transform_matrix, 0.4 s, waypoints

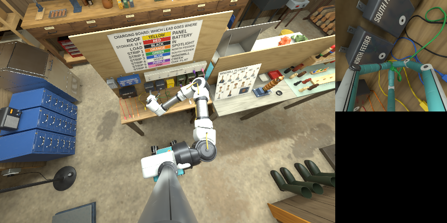R 630 7 83, 73 0 -68, -68 0 -73, 7, tips 0 -6 197, 9 5 198, -10 7 198. Base. Camera 39 -19 1048, 36 -9 -93, -24 -97 0
matrix: 0.003 -0.681 0.733 0.630 -1.000 -0.004 0.001 0.007 0.003 -0.733 -0.681 0.083; gripper: 0.007; thumb: 0.000 -0.006 0.197; index: 0.009 0.005 0.198; middle: -0.010 0.007 0.198
base: 0.000 0.000 0.000

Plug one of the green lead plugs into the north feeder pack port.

matrix: -0.014 -0.670 0.742 0.649 -1.000 -0.001 -0.020 0.005 0.014 -0.742 -0.670 0.086; gripper: 0.013; thumb: 0.000 -0.004 0.196; index: -0.018 0.001 0.187; middle: 0.018 0.001 0.186
